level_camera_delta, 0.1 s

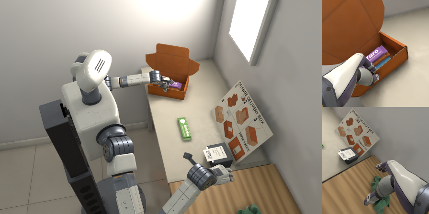R 230 1026 512, 4 100 6, 85 -7 53, 96, tips 15 -12 123, 21 106 124, 4 106 125, -13 107 122, -28 104 102. L 43 1268 1301, 9 100 -3, -41 1 -91, 0, tips 15 -38 124, 17 -51 126, 4 -50 124, -13 -47 122, -27 -49 110. Base. Camera 2113, 0 74 67, 100 0 0

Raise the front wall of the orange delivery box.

R500500500 L510500465500495500500t503477490i502517492m500503498r501504498l500499500 B500500500
